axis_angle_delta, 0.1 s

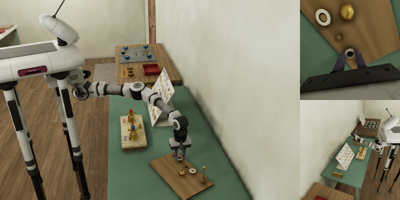R 603 -572 43, 0 0 -100, -96 27 0, 30. Base. Camera -46 -1555 1027, 39 79 -47, 89 -45 -3

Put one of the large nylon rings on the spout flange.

position: -0.8 2.4 3.0; rotation: 0.00 0.00 -1.00 2.5; gripper: 2.1
base: 0.0 0.0 0.0
